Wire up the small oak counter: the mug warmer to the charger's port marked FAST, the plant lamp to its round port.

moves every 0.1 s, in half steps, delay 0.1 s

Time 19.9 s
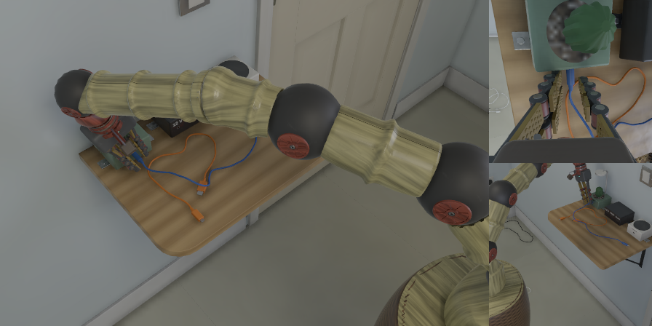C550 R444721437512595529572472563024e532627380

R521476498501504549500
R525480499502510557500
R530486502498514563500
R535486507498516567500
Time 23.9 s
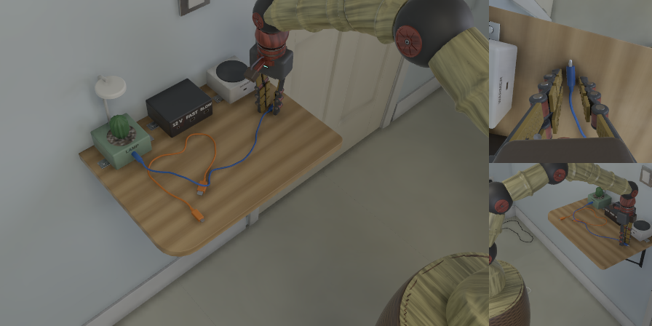C550 R519728487504600505584499446024e573612408

hold
hold
R505500497500498500500
hold
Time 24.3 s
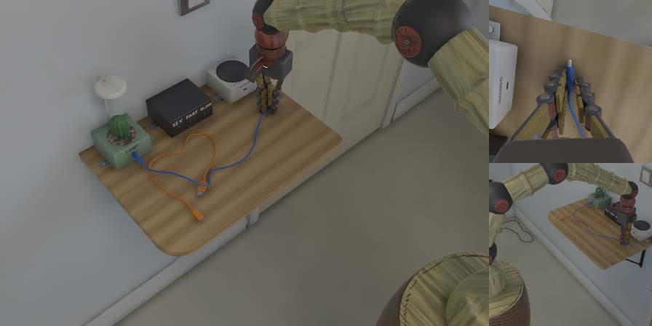C550 R519728487503600505585500447011e573612408

R504500499500500500500
hold
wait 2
R502488498
R501476496504500503500
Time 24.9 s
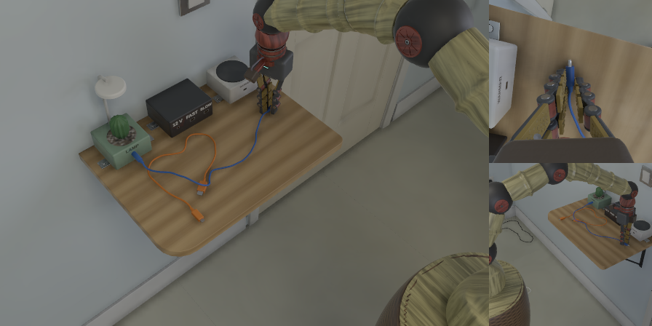C550 R519728487503600505585500447011e573612407

R494462489512500510500
R490456478525498521500
R484458468537494531500
R477466461544490537500
